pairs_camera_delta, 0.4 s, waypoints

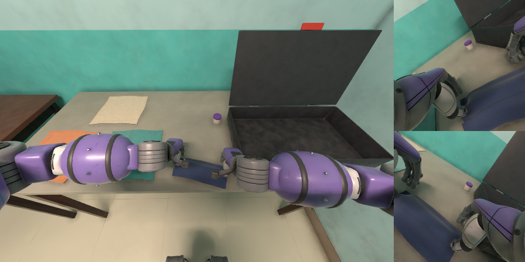R 108 142 520, -7 65 76, 8 -76 65, 43, tips 15 18 125, 21 76 125, 4 76 125, -12 77 122. L -71 112 542, 7 66 75, -14 75 -64, 32, tips 15 -24 124, 21 -70 126, 4 -71 125, -12 -71 122. Base. Head 0 49. Camera 518, 0 -66 -75

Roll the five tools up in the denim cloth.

R: position x=+0 y=+7 z=+8 grip=+1 thumb thumb_x=+0 thumb_y=+0 thumb_z=+0 index index_x=+0 index_y=-1 index_z=+1 middle middle_x=+0 middle_y=+0 middle_z=+0 ring ring_x=+0 ring_y=+0 ring_z=+0 | L: position x=+0 y=+8 z=+11 rotation rx=+0.0 ry=+0.0 rz=+0.0 grip=-1 thumb thumb_x=+0 thumb_y=+0 thumb_z=+0 index index_x=+0 index_y=+0 index_z=+0 middle middle_x=+0 middle_y=+1 middle_z=+0 ring ring_x=+0 ring_y=+0 ring_z=+0 | base forward=+0 left=+0 turn_left=+0.0 | head pan=+0.4 tilt=-0.3
